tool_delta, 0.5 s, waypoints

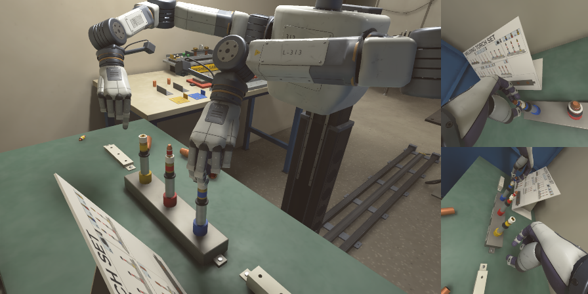R -229 330 715, 0 100 1, 36 1 -93, 12, tips 15 28 124, 15 66 126, 7 43 74, -10 41 66, -22 39 59. L -9 317 474, -1 100 1, 31 -1 95, 15, tips 15 -32 124, 24 -62 125, 6 -62 125, -10 -40 66, -22 -39 59. Base. Camera 502, 3 48 88, 100 -7 0

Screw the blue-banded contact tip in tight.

R499499500t500500500i501501500m500500500l500500500 L500500500500499377499t500500499i501500500m500500500r500500500l500500499
